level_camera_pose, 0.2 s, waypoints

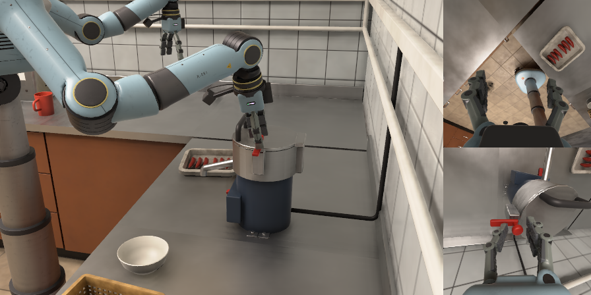R 82 380 982, 18 95 25, 2 -26 97, 37. L -184 313 1658, 0 100 0, 51 0 -86, 104. Camera 659, -1 38 93, 100 2 0
R520595495518595525502474597037 L454578664500600500551500414104

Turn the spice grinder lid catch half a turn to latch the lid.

R521596496518595525502474596013
